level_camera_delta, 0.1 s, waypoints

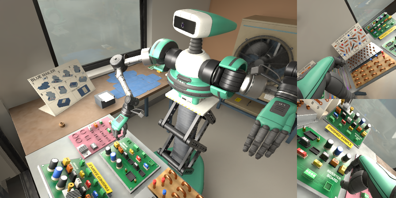R -155 724 659, 0 100 -1, -72 -1 -69, 10, tips 15 29 125, 15 64 125, 6 43 74, -10 40 66, -21 39 59. L 328 390 349, 0 100 1, 73 0 69, 96, tips 15 12 123, 21 -106 124, 4 -106 125, -13 -107 122, -28 -104 102. Base. Camera 783, 0 57 82, 100 0 0

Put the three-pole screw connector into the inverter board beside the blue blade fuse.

R413509590499502500501t500499500i500500500m500500500r500500500l500500499 L500499500499500499500 B500500500
